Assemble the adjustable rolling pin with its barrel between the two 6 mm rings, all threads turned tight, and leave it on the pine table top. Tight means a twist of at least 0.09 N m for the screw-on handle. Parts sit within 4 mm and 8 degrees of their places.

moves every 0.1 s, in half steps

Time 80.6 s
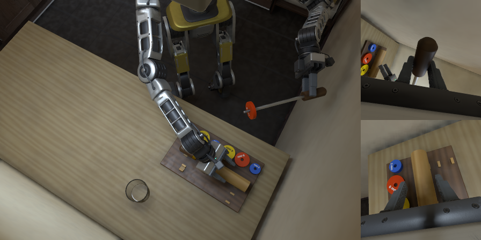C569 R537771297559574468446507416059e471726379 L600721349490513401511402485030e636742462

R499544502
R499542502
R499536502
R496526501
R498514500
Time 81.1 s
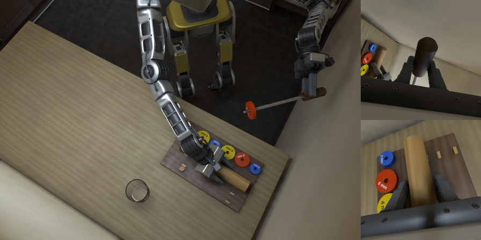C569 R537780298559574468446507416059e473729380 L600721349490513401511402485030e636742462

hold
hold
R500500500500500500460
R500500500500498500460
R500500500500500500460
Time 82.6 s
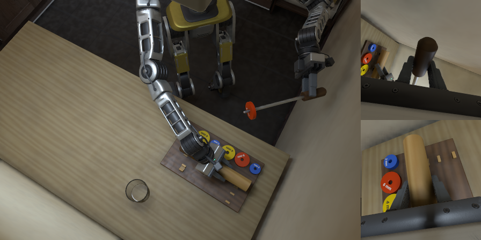C569 R537774298559574468446507416044e472728379 L600721349490513401511402485030e636742462

R495416505498494500500
R488416518492484502500e458488496
R481424530486476503500
R476432535484472502500
R474434537484468502500
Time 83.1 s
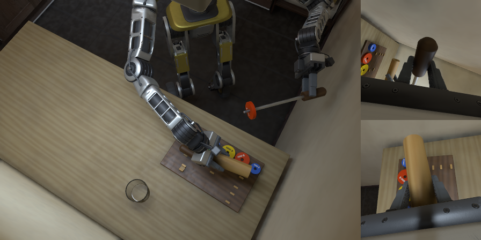C569 R532753304563573472463496407044e459725379 L600721349490513401511402485030e636742462

R474438537483468504500
R474438537483468504500
R474438537483468504500
R474438537484468504500
R474438537484468504500
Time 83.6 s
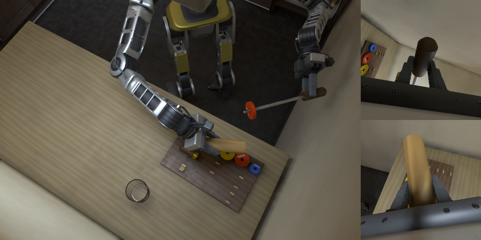C569 R525737315567572480493480402044e447721380 L600721349490513401511402486030e636742462

R474440537483468504500
R474438537483468504500
R474438536484470504500
R478444535484472504500
R484452533486474503500
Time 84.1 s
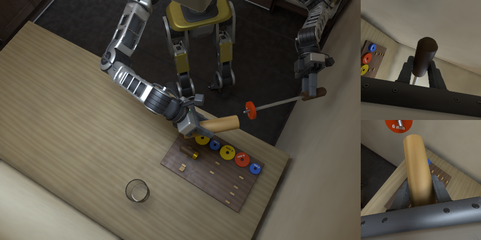C569 R518721325568572488521465409044e441715381 L600721349490513401511402485030e636742462

R501468527490482502500
R517484516496492501500
R517496508
R504498501500500500500
hold
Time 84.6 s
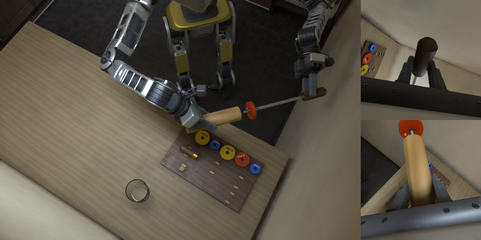C569 R520718328568573490527462412044e441713380 L600721349490513401511402485030e636742462

hold
R511498503
R522498507
R524498506
R520498505
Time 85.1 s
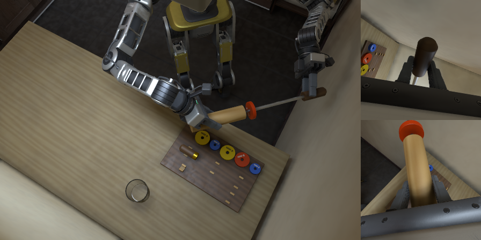C569 R524718329568573490527462411044e443713380 L600721349490513401511402485030e636742462

R518500506
R518500506
R512500505
hold
hold
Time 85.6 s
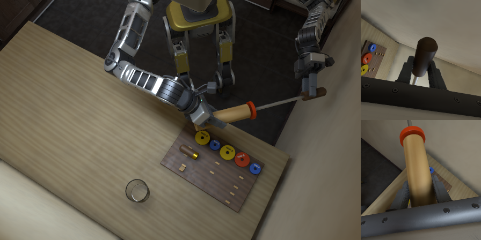C569 R527718330568573490527462411044e445713379 L600721349490513401511402485030e636742462

hold
R514500505
R531500509
R553500515
R565502519
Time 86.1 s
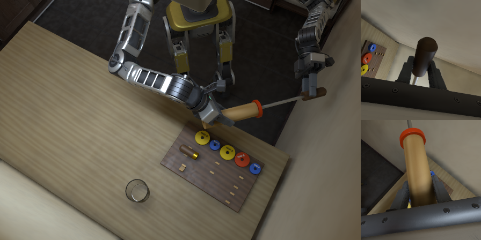C569 R534718331568573490527462411044e448713378 L600721349490513401511402486030e636742462

R569502521
R571502521
R573502520
R573504520
R573504520
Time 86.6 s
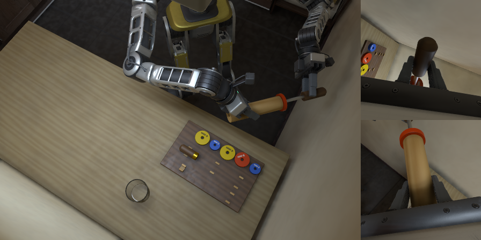C569 R554720337568573490527462411044e461713375 L600721349490513401511402486030e636742462

R571504521
R565502519
R555500515
R540500512
R527500508
